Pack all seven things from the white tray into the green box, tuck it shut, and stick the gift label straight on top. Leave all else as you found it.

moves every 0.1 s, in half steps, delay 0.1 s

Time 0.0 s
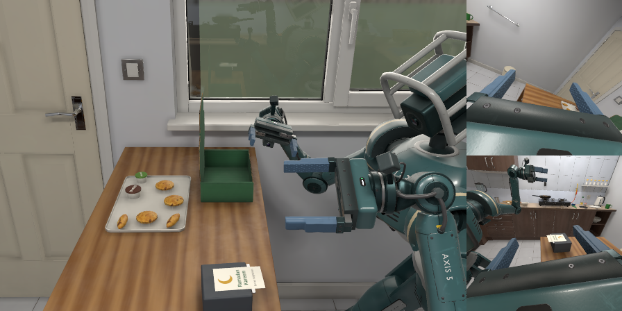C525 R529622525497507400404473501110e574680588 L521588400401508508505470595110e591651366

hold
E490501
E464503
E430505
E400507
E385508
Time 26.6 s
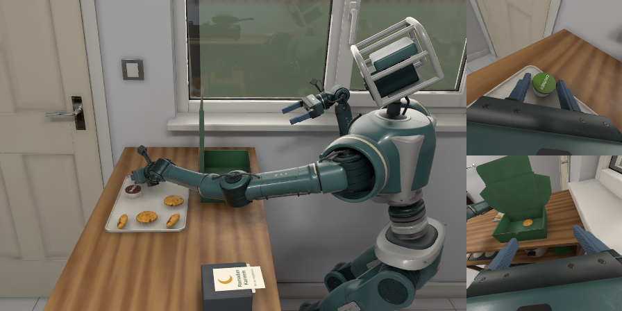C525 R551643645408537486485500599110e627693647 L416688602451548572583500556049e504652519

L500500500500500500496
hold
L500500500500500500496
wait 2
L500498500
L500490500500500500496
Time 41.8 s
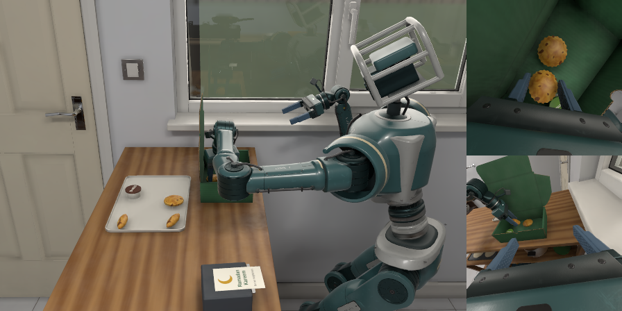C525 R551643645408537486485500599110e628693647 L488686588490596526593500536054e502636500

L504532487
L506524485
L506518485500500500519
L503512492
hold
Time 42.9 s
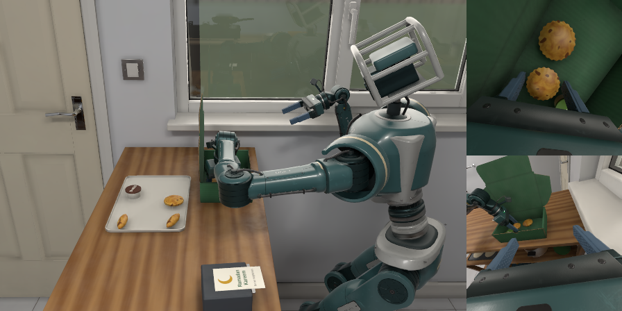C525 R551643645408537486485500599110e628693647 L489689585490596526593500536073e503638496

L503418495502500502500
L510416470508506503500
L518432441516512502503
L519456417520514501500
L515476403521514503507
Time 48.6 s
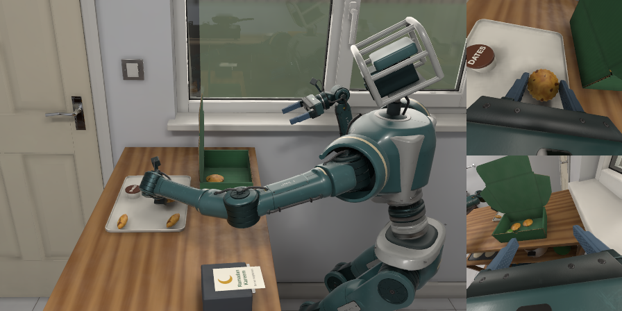C525 R551643645408537486485500599110e628693647 L448685565508563577599500490059e507645483

L500472502
L500486500500500500497
L500494500
hold
hold
L505488493500498500497
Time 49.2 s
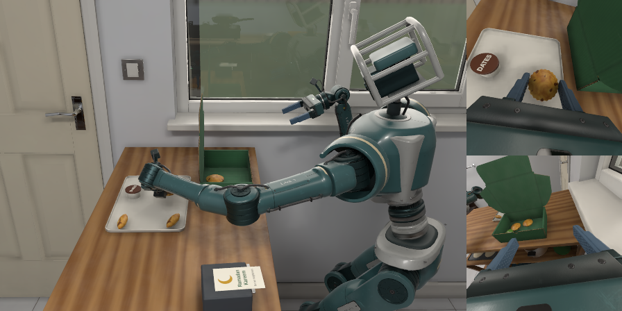C525 R551643645408537486485500599110e628693647 L448680565508563577599500490057e507643483

L514476484500496500500
L533468463500494500500
L553468446500492500500
L570472436500490500497
L582478436500490500500
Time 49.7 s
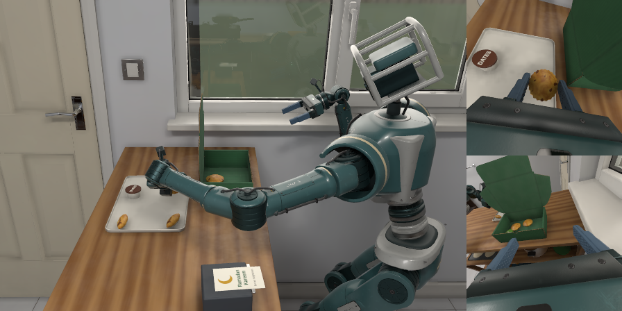C525 R551643645408537486485500599110e628693647 L456674557503563578600500495055e515638466

L594482449500488500500
L601484468500488498500
L601486500500488498500
L592488534500488498500
L574490568500488500497
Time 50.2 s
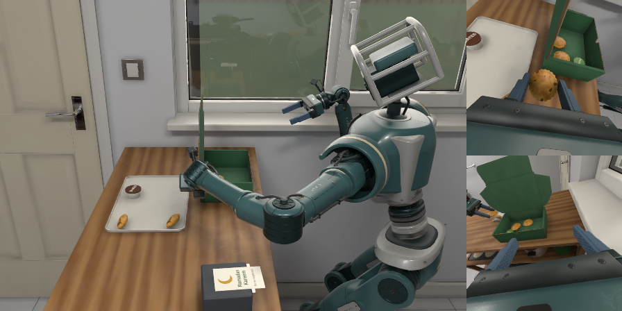C525 R551642645408537486485500599110e628693647 L478669549495563577600500506054e529632450

L553490590500490500500
L534492602502492498500
L523494606502492498500e434520566
L513496607500492500500e432516580
L507496608500492500500e434512592
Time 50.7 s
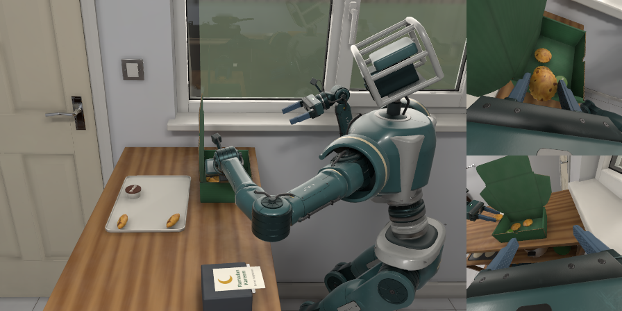C525 R551642645408537486485500599110e628693646 L491667574488563577599500515054e517636463

L501502609500492500500e439516601
L495502610500492500500
L491504610500492500500
L489510609502492500500
L487518607502492500500
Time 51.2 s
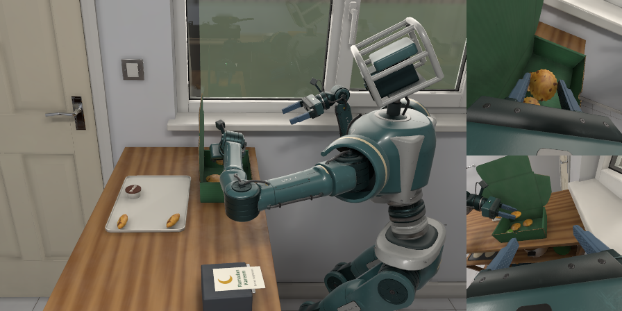C525 R551643645408537486485500599110e627693647 L490667600484563576598500521053e506639484

L484528599500492500500
L486550573500492500500
L490570542500494500500
L492578515
L494572503500498500500e505526507
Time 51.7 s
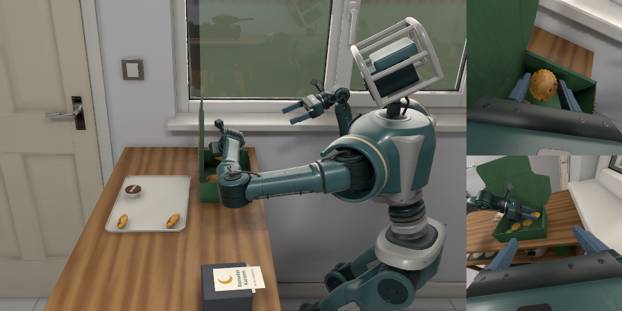C525 R551643645408537486485500599110e627693647 L488677622479563575596500527053e502646506

L498558498
L500540498500498500520
L500524498
L500510500
hold
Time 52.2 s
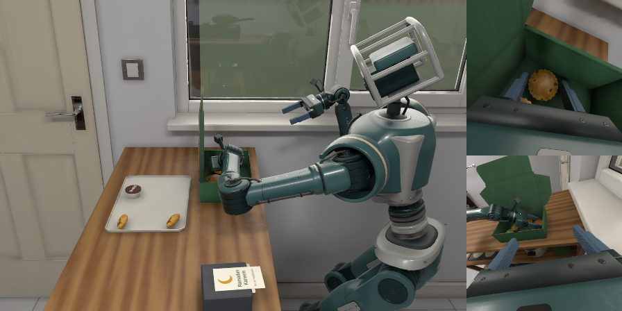C525 R551643645408537486485500599110e628693647 L487691622478563575596500528067e504651507

hold
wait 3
L500500498
hold
hold
L500500500
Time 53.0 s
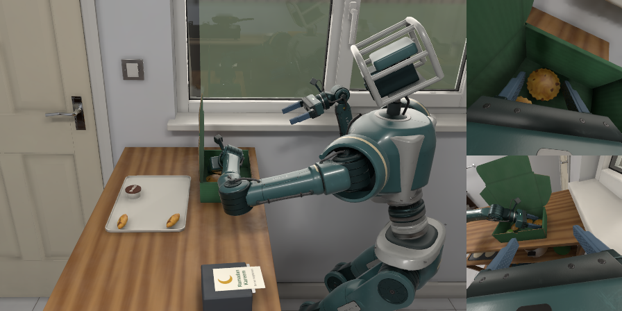C525 R551643645408537486485500599110e628693647 L487691622478563574596500528073e504651507

hold
L500496500
L500484500
L500464500
L500438498500502500500
L503416492
L509412466500506500500
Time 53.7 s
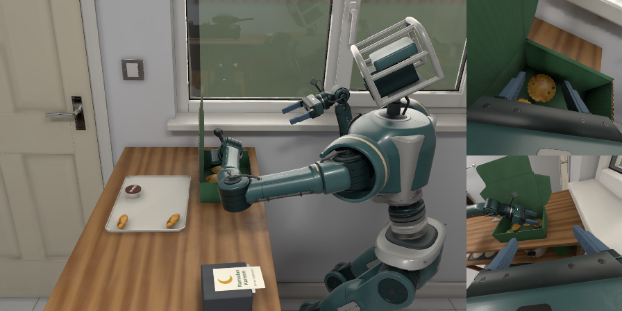C525 R551643645408537486485500599110e628693647 L487681622478563575596500528073e503648506

L515422437500510500500
L516442413500512500500
L516458401500510500500e518470400
L516470395500510500500
L513476391500510500497
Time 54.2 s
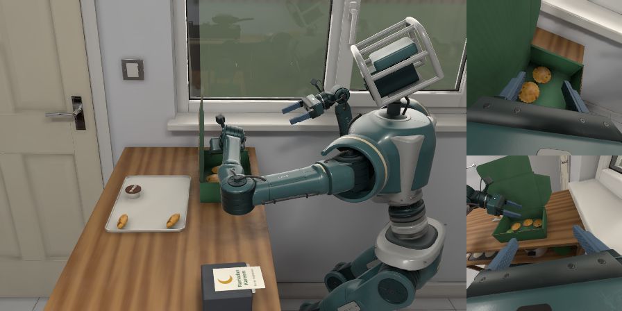C525 R551643645408537486485500599110e628693647 L491664600485563576598500519073e506638484

L509482388498510500500
L505486388498508498500
L501488389500508498500
L497490389500510500500
L490494388500510500500
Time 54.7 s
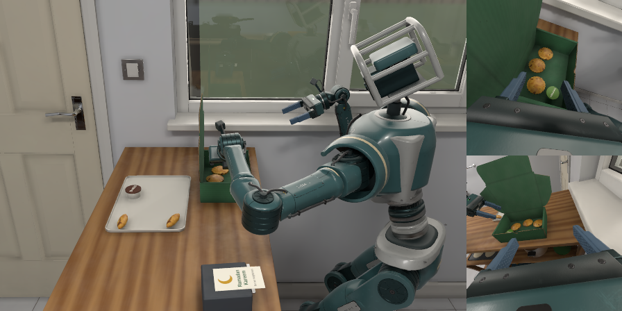C525 R551642645408537486485500599110e627693647 L492659571491563577599500512070e521634458

L484494387500510500497
L475498390500510500500
L467500394500512500500
L455504397498512498500
L446506403498512498497
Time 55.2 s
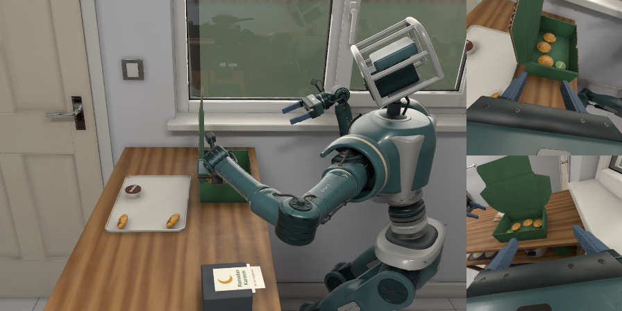C525 R551642645408537486485500599110e627693647 L487658545497563578600501503067e535630446

L434512414500512500500
L421518426500514500500
L408526446500514500500
L403532467500514500500
L408542491498514502500
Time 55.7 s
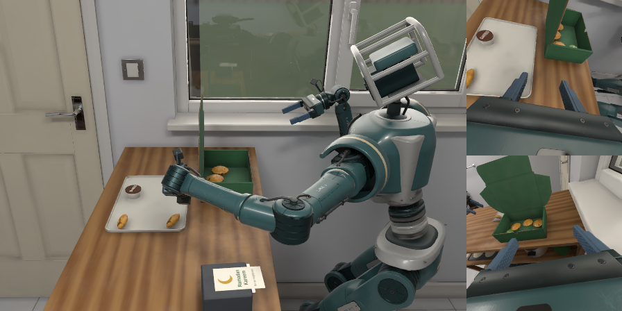C525 R551642645408537486485500599110e627693647 L467663526507562578600500491064e532631448

L418550507498514502500e425522573
L446548516498510500500
L472536514498506500500
L491522509
L497510505
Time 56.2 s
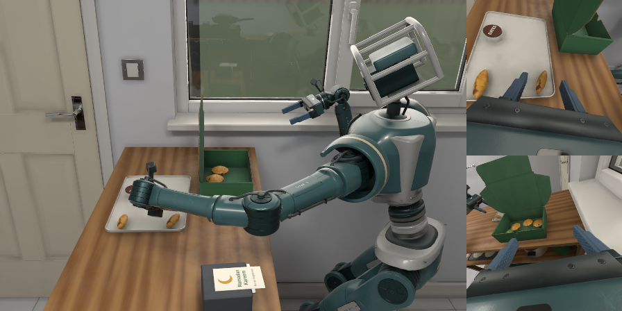C525 R551642645408537486485500599110e627693647 L453673527515563577598500481064e517636463

hold
hold
L501510506498502500497
L500522514498506500496
L502540526496508501500
